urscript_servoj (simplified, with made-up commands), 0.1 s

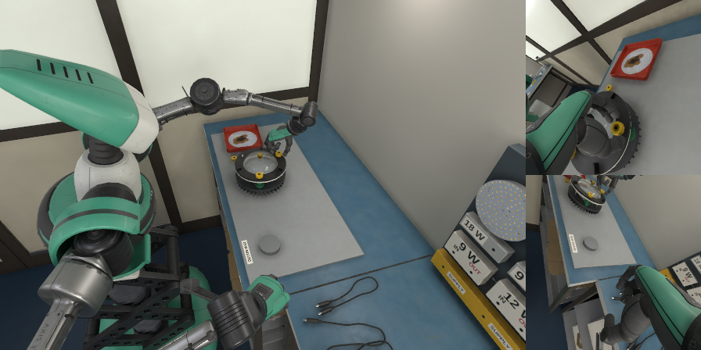R joints 100 116 -75 126 120 -68 -36, 362 -381 955, 1 0 -100, 71 70 1, 30, tips 16 16 107, 16 78 107, 6 43 74, -10 40 66, -21 39 60. L joints 120 8 -128 44 117 -116 163, 591 196 909, -1 1 -100, 74 -67 -1, 31, tips 15 -24 125, 24 -70 126, 6 -69 125, -10 -40 66, -21 -39 60. Torso joints 168. Base. Camera 296 -664 1605, 19 72 -67, 96 -27 -1
right: servoj([1.7469, 2.0174, -1.3061, 2.1907, 2.0872, -1.1921, -0.6319])
right: rq_move(177)
right: set_thumb([0.016, 0.016, 0.107])
right: set_index([0.016, 0.078, 0.107])
right: set_middle([0.006, 0.043, 0.074])
right: set_ring([-0.010, 0.040, 0.066])
right: set_little([-0.021, 0.039, 0.060])
left: servoj([2.0903, 0.1407, -2.2346, 0.7735, 2.0435, -2.0195, 2.8495])
left: rq_move(173)
left: set_thumb([0.015, -0.024, 0.125])
left: set_index([0.024, -0.070, 0.126])
left: set_middle([0.006, -0.069, 0.125])
left: set_ring([-0.010, -0.040, 0.066])
left: set_little([-0.021, -0.039, 0.060])
set_torso([0.168])
set_base([0.000, 0.000, 0.0000])

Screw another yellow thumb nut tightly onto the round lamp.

right: rq_move(176)
right: set_thumb([0.016, 0.015, 0.108])
right: set_index([0.016, 0.079, 0.108])
left: servoj([2.0928, 0.1419, -2.2346, 0.7820, 2.0347, -2.0144, 2.8364])
left: rq_move(203)
left: set_thumb([0.015, -0.030, 0.125])
left: set_index([0.024, -0.064, 0.126])
left: set_middle([0.006, -0.064, 0.125])
left: set_little([-0.021, -0.039, 0.059])
set_base([0.000, 0.000, 0.0002])
